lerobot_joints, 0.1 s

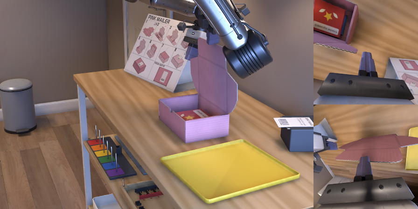R joints 32 15 -66 123 35 -98 81, 330 42 307, 13 30 -94, 1 -95 -31, 0. L joints 35 49 -66 103 73 -90 57, 353 261 194, -40 -8 -91, -16 99 -1, 0. Torso joints 675. Base. Camera -397 -1339 645, 34 88 -34, 93 -36 -1
{"right_j1.pos": 31.9, "right_j2.pos": 15.5, "right_j3.pos": -66.1, "right_j4.pos": 122.6, "right_j5.pos": 34.8, "right_j6.pos": -97.7, "right_j7.pos": 81.2, "right_grip.pos": 0, "left_j1.pos": 34.6, "left_j2.pos": 49.2, "left_j3.pos": -66.3, "left_j4.pos": 102.6, "left_j5.pos": 73.1, "left_j6.pos": -89.8, "left_j7.pos": 56.7, "left_grip.pos": 0, "t1.pos": 674.6, "forward.pos": 0.0, "left.pos": 0.0, "turn_left.pos": 0.0}

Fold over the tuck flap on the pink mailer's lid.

{"right_j1.pos": 29.3, "right_j2.pos": 16.0, "right_j3.pos": -69.1, "right_j4.pos": 125.3, "right_j5.pos": 29.5, "right_j6.pos": -97.7, "right_j7.pos": 83.5, "right_grip.pos": 0, "left_j1.pos": 34.6, "left_j2.pos": 49.4, "left_j3.pos": -66.2, "left_j4.pos": 102.8, "left_j5.pos": 73.0, "left_j6.pos": -89.8, "left_j7.pos": 56.8, "left_grip.pos": 0, "t1.pos": 674.0, "forward.pos": 0.0, "left.pos": 0.1, "turn_left.pos": 0.0}
